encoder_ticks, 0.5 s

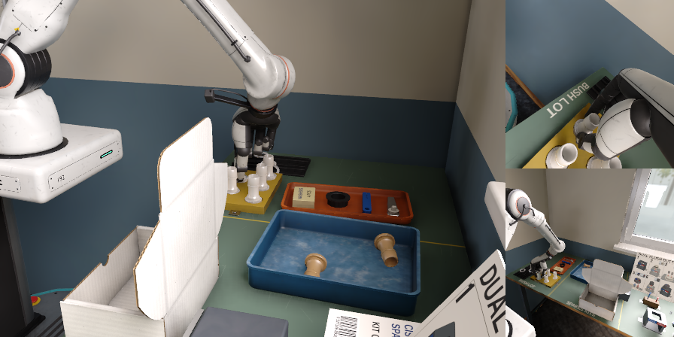R joints -12 34 104 20 75 -146, 479 223 45, -12 -2 -99, -40 92 2, 12, tips 22 43 177, 22 90 178, 9 62 104, -14 57 93, -30 56 84. Torso joints 449. Base. Camera 866 -813 478, -30 88 -36, 95 33 0
1906,2436,3235,2280,2901,387,12,22,43,177,22,90,178,9,62,104,-14,57,93,-30,56,84,449,0,0,2048

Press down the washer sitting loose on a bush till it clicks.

1906,2451,3235,2290,2887,380,10,22,44,176,22,87,178,9,62,106,-14,57,93,-30,56,84,448,0,0,2048
